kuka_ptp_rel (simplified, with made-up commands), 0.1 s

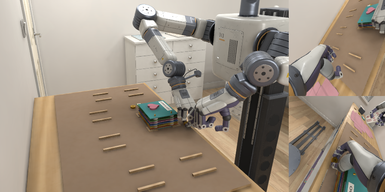R joints 105 13 -124 118 71 -21 25, 352 85 24, 0 0 -100, 0 100 0, 17, tips 15 24 125, 24 56 125, 6 56 125, -10 40 61, -21 39 56. L joints 114 92 -110 123 95 -57 -5, 439 349 147, 0 0 -100, -83 56 0, 20, tips 17 -23 107, 17 -71 108, 6 -44 74, -10 -40 66, -21 -39 59. Torso joints 672. Base. Camera 815 876 518, -31 -87 -39, -94 34 -2

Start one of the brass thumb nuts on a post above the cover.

R: PTP_REL {A1 0.11, A2 -0.03, A3 0.02, A4 0.02, A5 0.16, A6 0.01, A7 -0.05}
R: GRIP(2.6)
R: SET_ring({ring_x 0.1, ring_y -0.1, ring_z -1.2})
R: SET_little({little_x -0.3, little_y 0.0, little_z -1.2})
L: GRIP(19.7)
